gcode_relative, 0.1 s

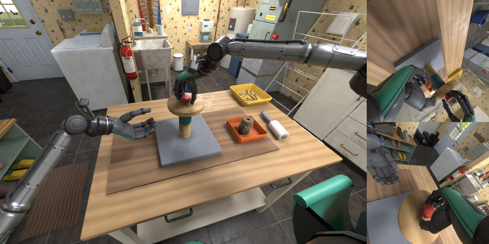R 543 -192 251, -1 -1 -100, 83 55 -1, 47, tips 15 16 124, 21 77 125, 3 78 125, -13 78 122, -28 80 109. L 515 -41 221, 19 -97 13, -18 9 98, 42, tips 15 -18 124, 21 -75 125, 4 -75 125, -13 -76 122, -27 -77 109. Base. Head -19 40. Camera 95 -28 554, 70 -25 -67, -32 -95 1

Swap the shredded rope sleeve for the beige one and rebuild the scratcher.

T1 G91 G1 X0.2 Y-0.8 Z0.0 A0.1 B0.1 C9.6 S44.9
T1 M100 (thumb) -0.1 2.6 0.0
T1 M100 (index) 0.0 -1.9 -0.3
T1 M100 (middle) 0.5 -2.1 0.0
T1 M100 (ring) 0.0 -0.9 0.0
T1 M100 (little) -0.1 -3.1 -0.8
